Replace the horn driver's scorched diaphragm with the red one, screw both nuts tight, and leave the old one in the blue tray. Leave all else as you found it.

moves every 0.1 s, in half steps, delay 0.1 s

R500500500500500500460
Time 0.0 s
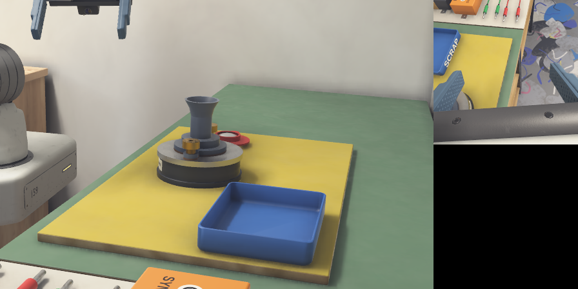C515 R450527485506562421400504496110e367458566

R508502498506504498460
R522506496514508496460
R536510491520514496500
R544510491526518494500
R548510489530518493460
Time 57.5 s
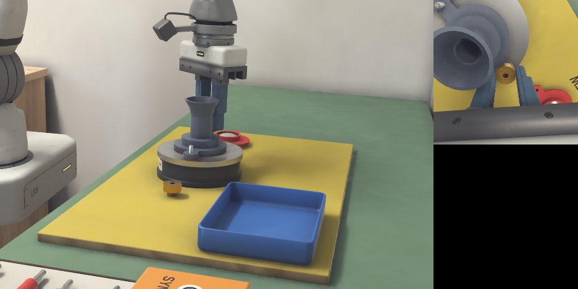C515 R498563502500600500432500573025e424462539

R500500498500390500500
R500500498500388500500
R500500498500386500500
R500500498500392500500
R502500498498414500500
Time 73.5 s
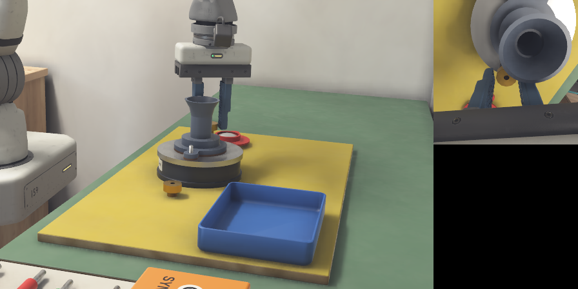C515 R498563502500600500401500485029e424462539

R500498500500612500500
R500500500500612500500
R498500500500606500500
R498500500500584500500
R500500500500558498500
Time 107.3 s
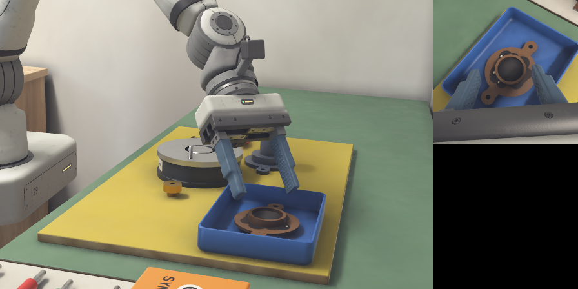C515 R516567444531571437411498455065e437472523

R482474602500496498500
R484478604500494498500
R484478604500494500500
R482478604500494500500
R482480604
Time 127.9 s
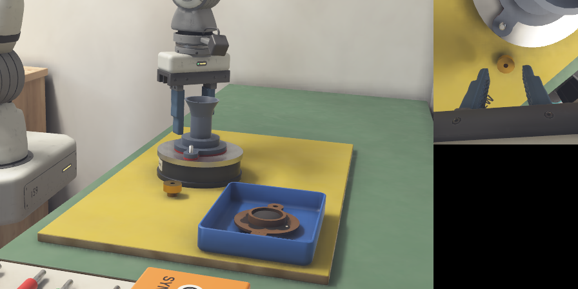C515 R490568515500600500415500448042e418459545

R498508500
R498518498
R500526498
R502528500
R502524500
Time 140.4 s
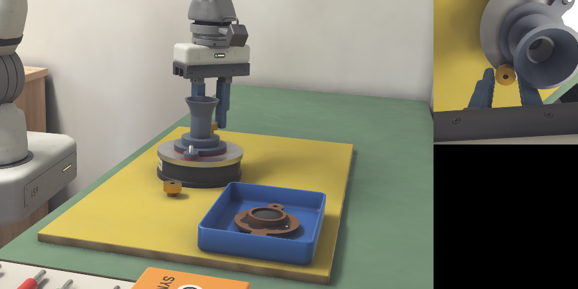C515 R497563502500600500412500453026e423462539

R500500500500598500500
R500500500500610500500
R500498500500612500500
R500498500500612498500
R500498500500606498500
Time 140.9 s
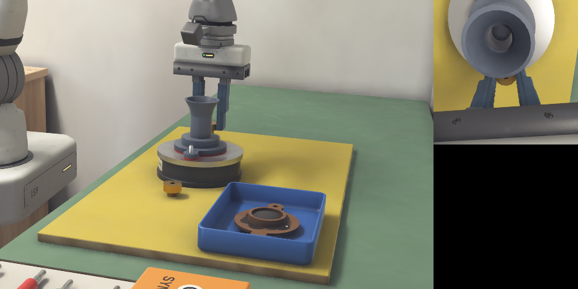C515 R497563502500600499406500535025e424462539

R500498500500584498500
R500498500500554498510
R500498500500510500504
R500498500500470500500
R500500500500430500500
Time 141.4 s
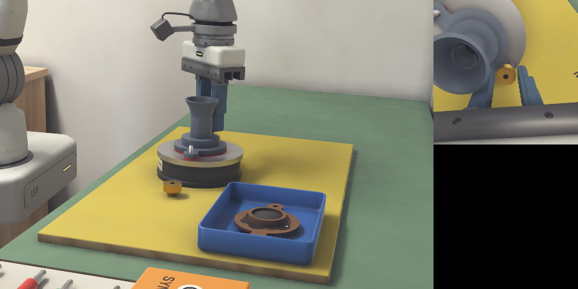C515 R498563502500600500443500582034e424462539

R498500500500402500500
R498500500500390500500
R500500500500390500500
R500500500500390500500
R500500500500394500500
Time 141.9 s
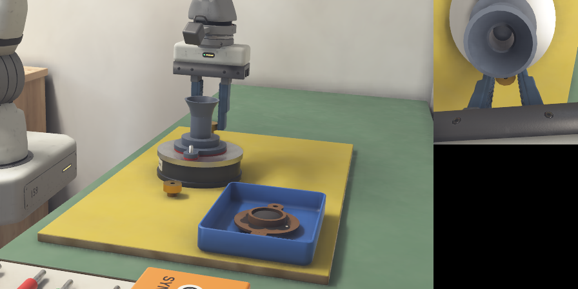C515 R497563502500600500401500512029e423462539

R500500500500416500500
R500500500500446500471
R500500500500488500500
R500500500500530500500
R500498500500570500500
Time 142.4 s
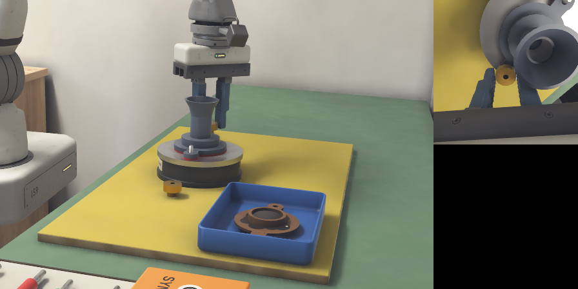C515 R497563502500600500412500453025e424462539

R500498500500598500500
R500498500500610498500
R500498500500612498500
R500498500500610500500
R500498500500606500500
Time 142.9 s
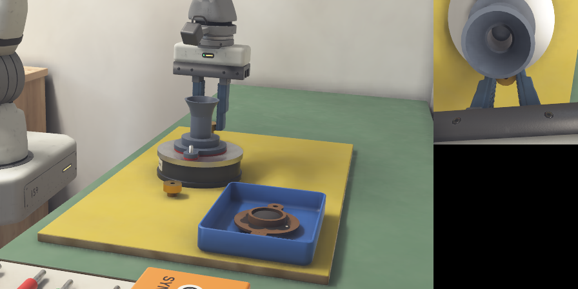C515 R497563502500600500406500535025e423462539

R500498500500584498500
R500498500500554498510
R500498500500510500504
R500498500500470500500
R500498500500432500500
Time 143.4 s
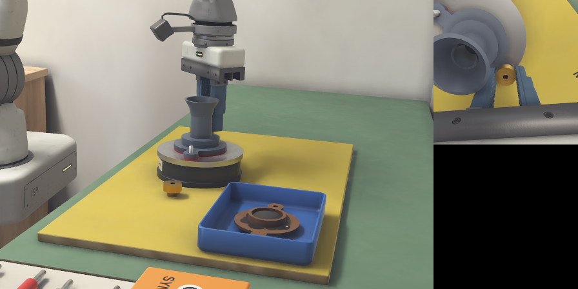C515 R497563502500600500443500582025e424462539

R498500500500404500500
R500500500500390500500
R500500500500388500500
R500500500500388500500
R500500500500394500500
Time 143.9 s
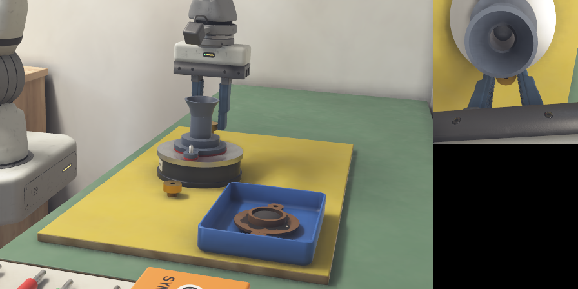C515 R498563502500600500401500512029e424462539

R500500500498416500500
R500500500498444500500
R498500500500470500500
hold
hold
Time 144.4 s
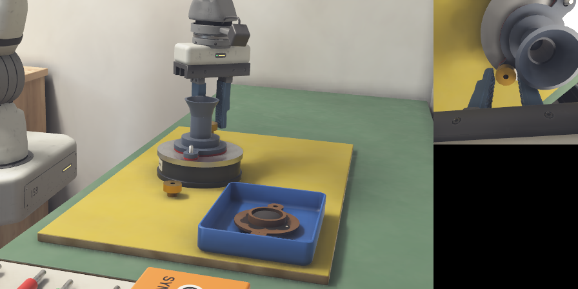C515 R497563502500600499414500448029e423462539

hold
R500498500500520500471
R500498500500542500500
R500500500500572500500
R500500500500596500500
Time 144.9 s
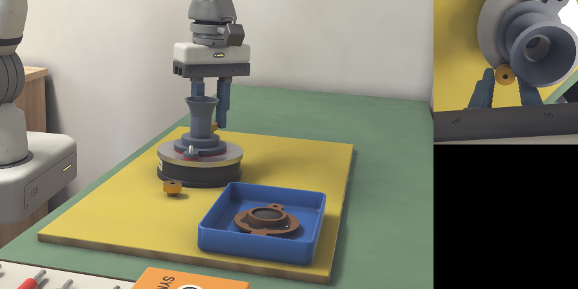C515 R497563502500600500408500461025e423462539

R500500500500608498500
R500500500500612498500
R500500500500612500500
R500500500502608500500
R500500500500584498500
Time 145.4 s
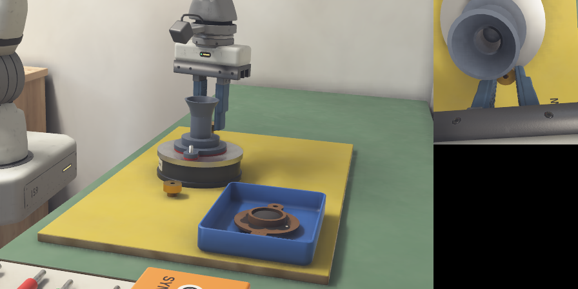C515 R497563502500600499415500553023e424462539

R500500500500554498510
R500500500500510500506
R500500500500470500500
R500500500500430500500
R498500500500404500500
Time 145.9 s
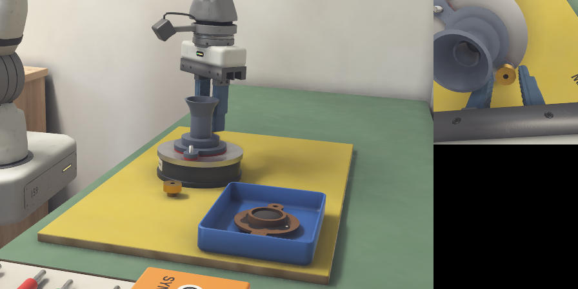C515 R498563502500600500436500577029e424462539

R500500500500392500500
R500498500500388500500
R500498500500388500500
R500500500500392500500
R500500500500416500500
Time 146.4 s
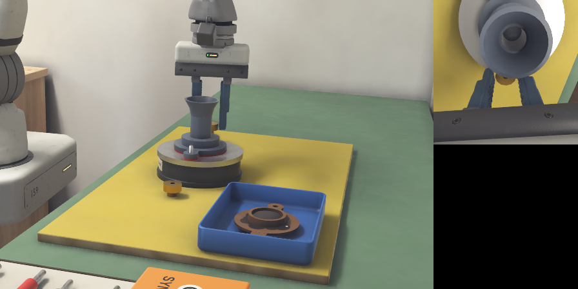C515 R497563502500600500400500492029e423462539

R500500500500446500471
R500500500500490500500
R500500500500530500500
R500500500500570500500
R500500500500598498500
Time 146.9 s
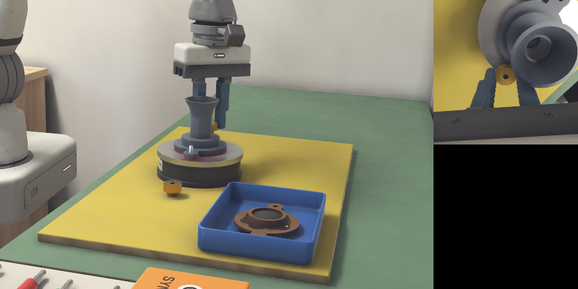C515 R497563502500600500408500460024e424462539

R500500500500610498500
R500500500500612500500
R500500500500612500500
R500500500500606500500
R500498500500584500500
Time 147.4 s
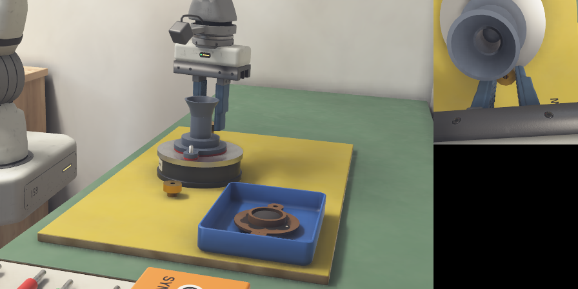C515 R497563502500600500416500554024e423462539

R500498500500554500510
R500498500500510500505
R500498500500470500500
R500500500500430500500
R498500500500402500500
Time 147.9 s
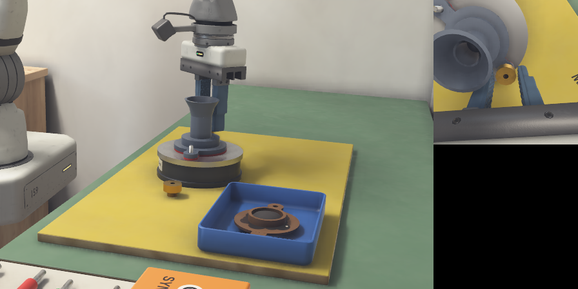C515 R498563502500600499437500577029e424462539

R498500500500392500500
R500500500500390500500
R500500500500388500500
R500500500500392500500
R500498500500416500500
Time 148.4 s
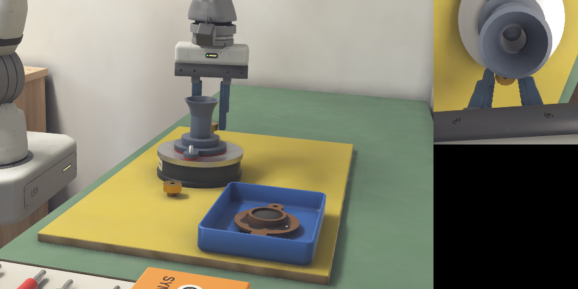C515 R497563502500600500400500491029e423462539

R500500500498446500471
R500500500500490500500
R500500500500530500500
R500500500500570500500
R500500500500598500500
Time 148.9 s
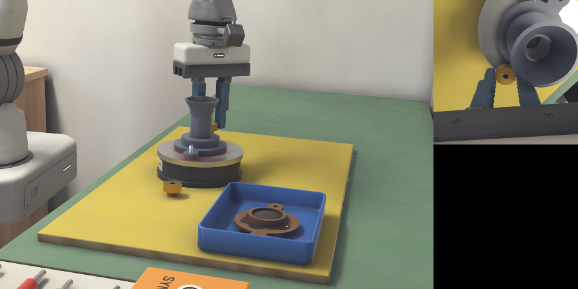C515 R497563502500600500408500460025e423462539

R500500500500610500500
R500500500500612500500
R500500500500612498500
R500500500500606498500
R500500500500584498500
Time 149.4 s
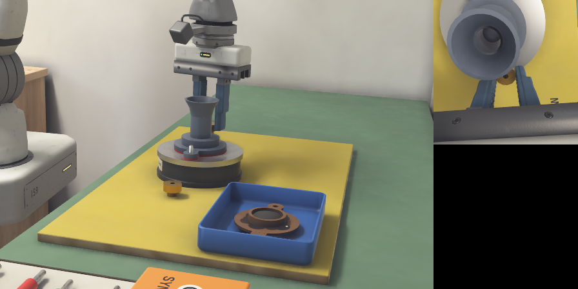C515 R498563502500600500416500554024e424462539

R500500500500554500510
R498500500500510500505
R498500500500470500500
R500498500500430500500
R502498500500404500500
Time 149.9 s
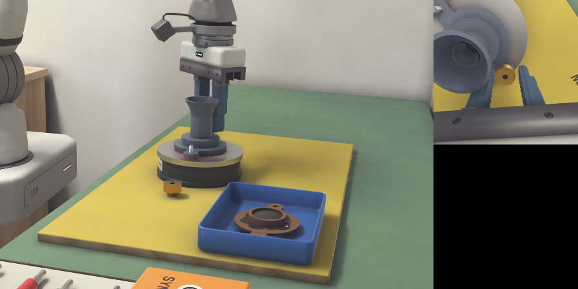C515 R497563502500600500436500577029e423462539

R500500500500392500500
R500500500500388500500
R500500500500388500500
R500500500498394500500
R498500500498416500500
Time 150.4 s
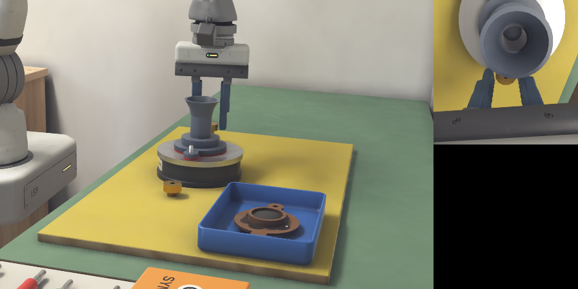C515 R498563502500600500400500492029e424462539

R500498500500442500500
R500498500500470500500
R500500500
hold
hold
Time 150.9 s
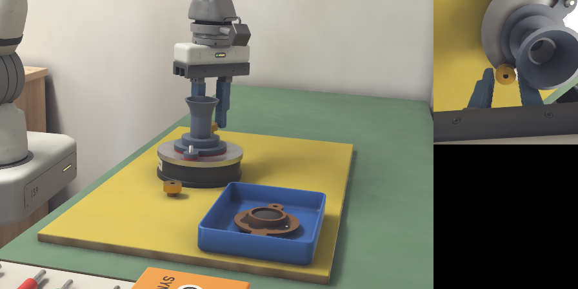C515 R497563502500600499415500448029e423462540

R500500500500520500471
R500500500500542500500
R500500500502572500500
R500500500502596500500
R500500500500608500500
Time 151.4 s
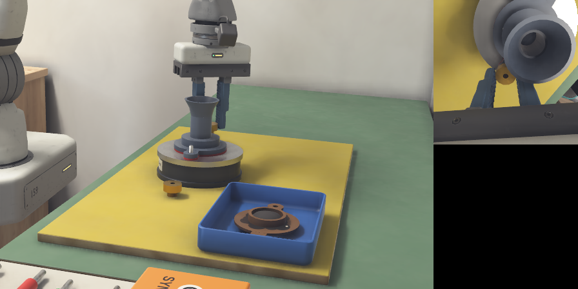C515 R497563503500600500403500476025e423462539

R500500500500612498500
R500500500500612498500
R500500500500606498500
R500500500500584500500
R500500500500554500510
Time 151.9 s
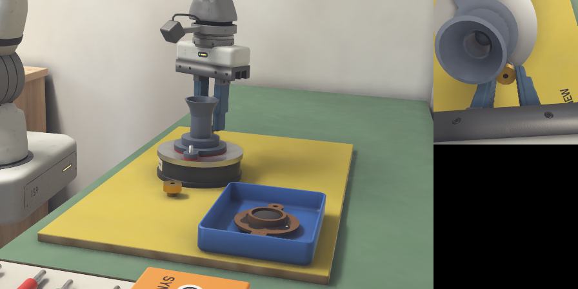C515 R498563502500600500427500569025e424462539

R498500500500510500504
R498500500500470500500
R500498500500432500500
R500498500500404500500
R500500500500390500500
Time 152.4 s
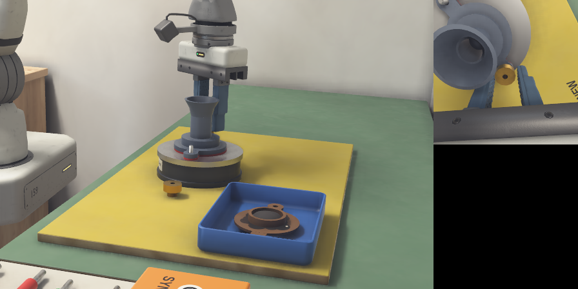C515 R497563502500600500426500567029e424462539

R500500500500388500500
R500500500500388500500
R500500500498394500500
R500500500498416500500
R500498500500446500471
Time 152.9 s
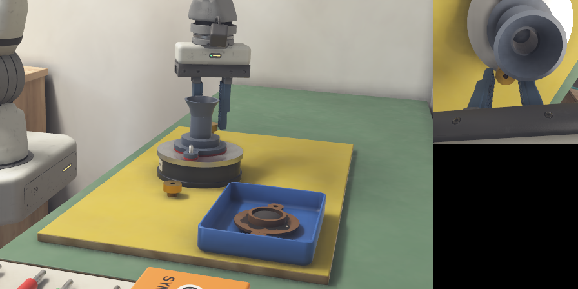C515 R497563502500600500404500473029e423462539

R500500500500490500500
R500500500500530500500
R500500500500570500500
R500500500502598498500
R500500500502608498500
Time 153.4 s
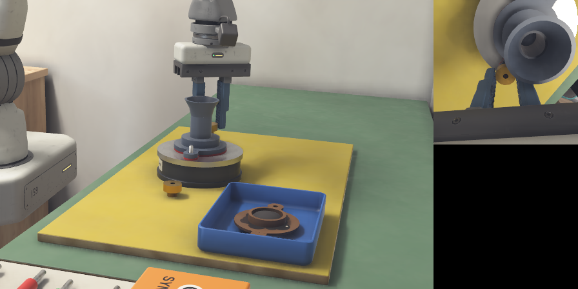C515 R497563502500600499403500475025e423462539

R500500500500612500500
R500500500500612500500
R500500500500606500500
R500500500500584498500
R500500500500554498510
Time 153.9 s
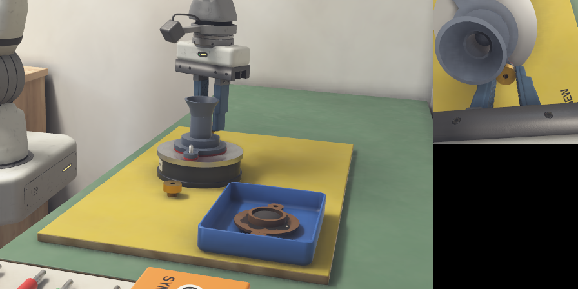C515 R497563502500600500427500569025e424462539

R500500500500510500504
R500500500500470500500
R500500500500430500500
R500498500500404500500
R500498500500392500500
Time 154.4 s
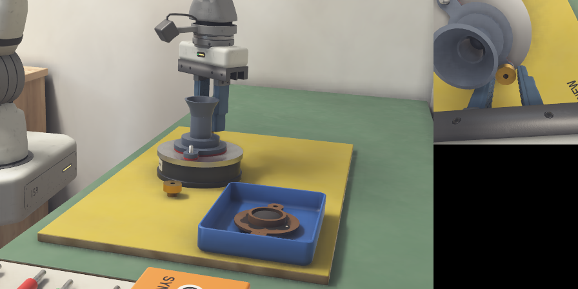C515 R498563502500600500425500566029e424462539

R500500500500388500500
R498500500498388500500
R498500500498394500500
R500500500500416500500
R502500500500446500471
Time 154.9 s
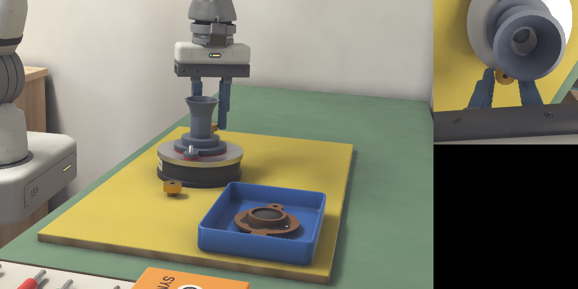C515 R497563502500600499404500473029e423462539

R500500500500490500500
R500498500500530500500
R500498500500570500500
R500498500500596498500
R500498500500608498500
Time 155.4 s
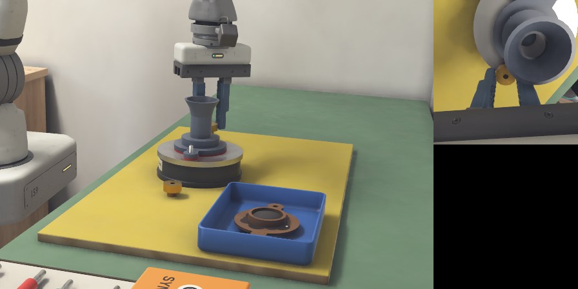C515 R497563502500600499403500475025e424462539

R500498500502612498500
R500498502502612498500
R500498500500608498500
R500498500500584498500
R500498500500554498510
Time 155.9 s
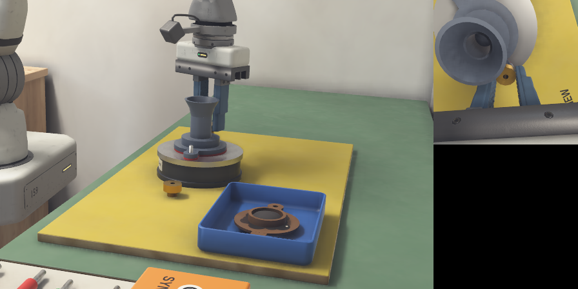C515 R497563502500600500427500569025e424462539

R500498500500510500504
R500498500500470500500
R500498500500430500500
R500500500500404500500
R500500500500392500500
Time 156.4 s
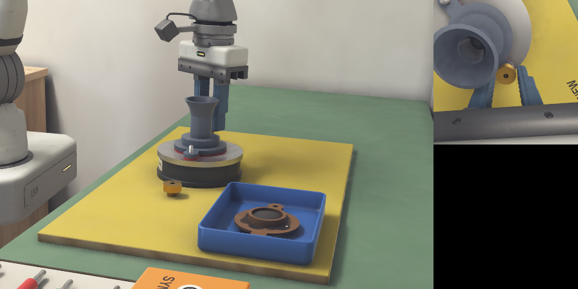C515 R497563502500600500425500566029e424462539

R500500500500388500500
R498500500498388500500
R498500500498394500500
R500500502500416500500
R502500500500442500500
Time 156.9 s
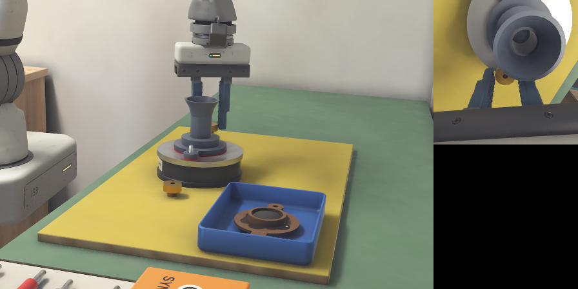C515 R497563502500600499404500473029e423462539

R500500500500470500500
hold
hold
hold
R500500500500520500471
